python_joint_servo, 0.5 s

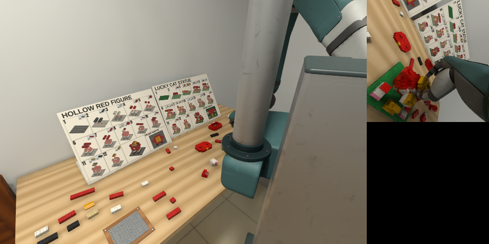R joints -42 42 139 -44 -37, 380 274 114, 39 -14 -91, 34 94 0, 27, tips 15 17 124, 15 74 125, 6 45 63. Torso joints 806. Base. Camera -351 130 533, 75 46 -47, 51 -86 -3
arm.servo_j([-0.728, 0.740, 2.420, -0.774, -0.639])
arm.gripper.move(0.027)
arm.move_thumb(0.015, 0.017, 0.124)
arm.move_index(0.015, 0.074, 0.125)
arm.move_middle(0.006, 0.045, 0.063)
torso.move(0.806)
base.move(0.000, 0.000, 0.000)

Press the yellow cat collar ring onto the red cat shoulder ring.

arm.servo_j([-0.727, 0.781, 2.422, -0.856, -0.652])
arm.gripper.move(0.012)
arm.move_thumb(0.016, 0.035, 0.121)
arm.move_index(0.017, 0.056, 0.121)
